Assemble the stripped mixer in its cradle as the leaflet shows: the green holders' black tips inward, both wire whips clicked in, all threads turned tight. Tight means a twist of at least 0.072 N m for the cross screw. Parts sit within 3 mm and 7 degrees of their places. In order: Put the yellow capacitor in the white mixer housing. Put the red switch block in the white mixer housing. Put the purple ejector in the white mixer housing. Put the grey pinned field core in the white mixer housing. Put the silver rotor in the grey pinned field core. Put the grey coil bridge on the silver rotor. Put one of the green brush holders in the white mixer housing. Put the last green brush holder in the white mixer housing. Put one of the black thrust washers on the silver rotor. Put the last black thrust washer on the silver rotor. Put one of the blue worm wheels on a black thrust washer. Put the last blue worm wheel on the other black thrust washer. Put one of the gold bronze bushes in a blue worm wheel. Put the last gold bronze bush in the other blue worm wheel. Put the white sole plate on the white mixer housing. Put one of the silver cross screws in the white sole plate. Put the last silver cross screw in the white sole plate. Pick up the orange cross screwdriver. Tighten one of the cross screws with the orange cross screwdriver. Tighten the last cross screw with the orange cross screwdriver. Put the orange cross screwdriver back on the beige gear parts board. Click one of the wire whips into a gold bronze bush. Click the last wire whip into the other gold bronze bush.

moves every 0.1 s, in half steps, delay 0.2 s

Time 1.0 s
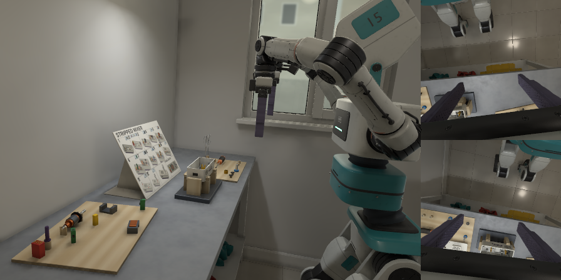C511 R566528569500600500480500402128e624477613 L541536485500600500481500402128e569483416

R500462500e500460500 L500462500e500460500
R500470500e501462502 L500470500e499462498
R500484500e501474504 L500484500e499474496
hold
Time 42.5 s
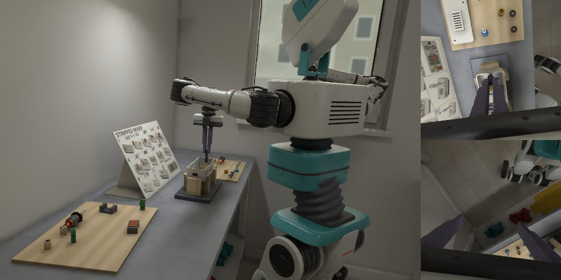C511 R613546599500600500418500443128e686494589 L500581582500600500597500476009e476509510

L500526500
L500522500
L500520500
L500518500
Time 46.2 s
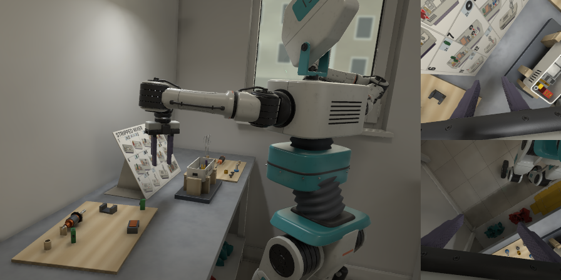C511 R613545599500600500418500443128e686494589 L453585536500600500584499554052e460511463

L423512424500462500500e507500449
L423514424500462500500
L421518424499462503500
L424532428498462501500
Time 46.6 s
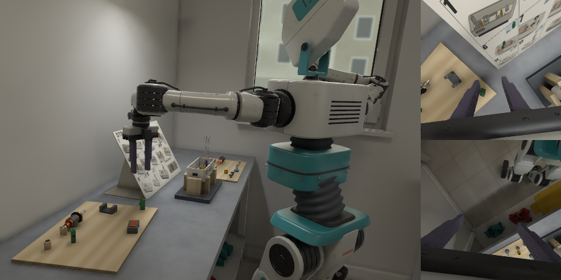C511 R613545599500600500418500443128e686494589 L435587519501600500564499577052e461513451

L431546434500464500500
L436556438499468503500
L442554445499472503500
L457542457501478502500
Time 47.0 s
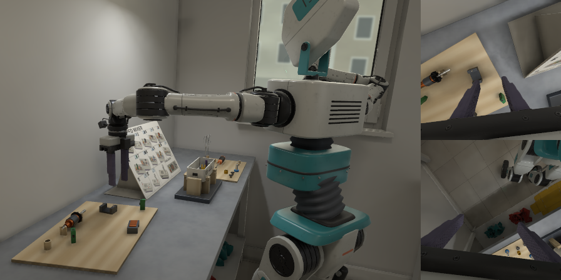C511 R613546599500600500418500443128e686494589 L419596504501600500540500592052e462515444

L470528472501486502500
L485514486
hold
L500500500
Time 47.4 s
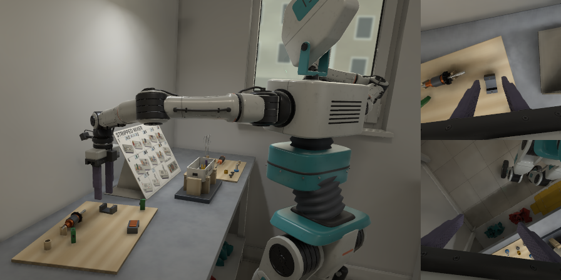C511 R613545599500600500418500443128e686494589 L411604495501600500527500596052e462518444

hold
L500502500500498500500
L502510499
L504522499
L502532499
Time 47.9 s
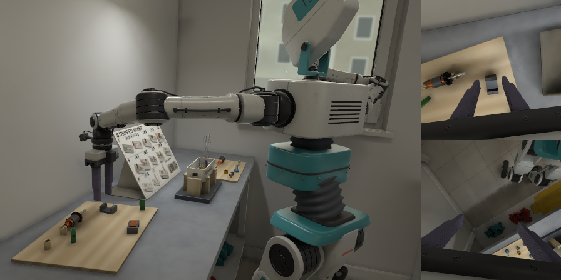C511 R613546599500600500418500443128e686494589 L411604495500600500526500597052e462518444

L500534500
L500528500
L500520500
L500510500
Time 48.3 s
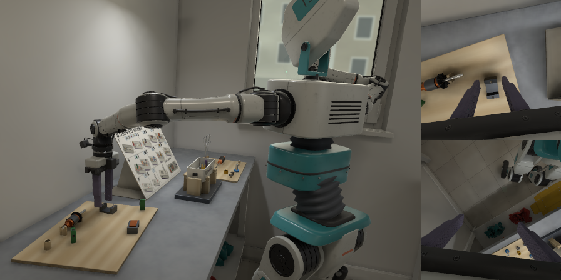C511 R613546599500600500418500443128e686494589 L411611495500600500526500597052e462520445

L500504500
hold
hold
L500500500500500500460
L500500500500500500460
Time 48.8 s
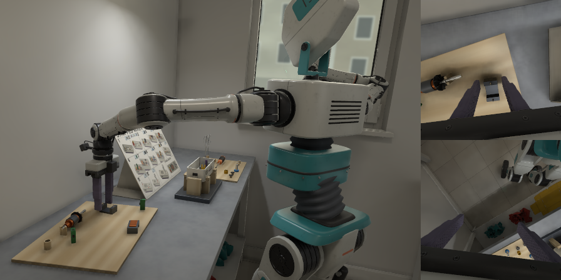C511 R613546599500600500418500443128e686494589 L411613495500600500526500597052e462521446

L500500500500500500460
hold
L500500500500500500468
hold
L500496500
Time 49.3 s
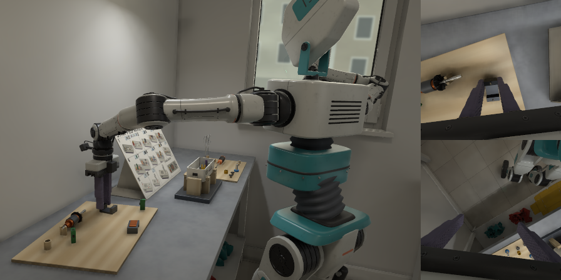C511 R613546599500600500418500443128e686494589 L411613495500600500526500597031e462521446

L502482499
L506464504
L521446521
L541436537
Re500502500 L558438551e502476493
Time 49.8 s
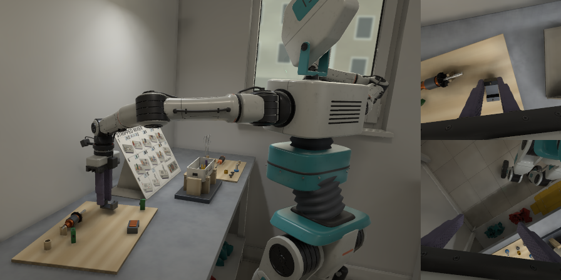C511 R613545599500600500418500443128e686494589 L412608496500600500526500597031e462519445

L569446560
L575452564
L578456565499498498500
L578458565
